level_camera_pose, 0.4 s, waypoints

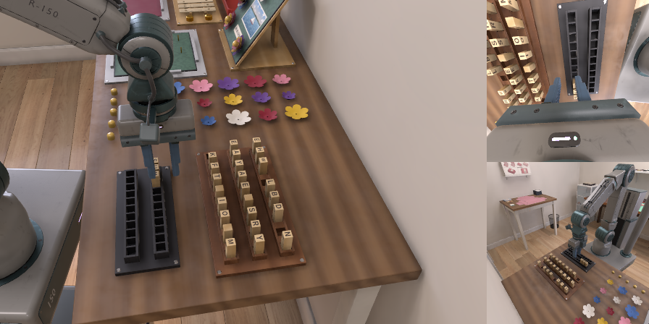R -119 523 546, 1 100 0, -98 1 -18, 28. Camera 611, 2 68 73, 100 -3 0
R470631387501600500402501482028

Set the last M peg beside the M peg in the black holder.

R498633357501600499402501482028
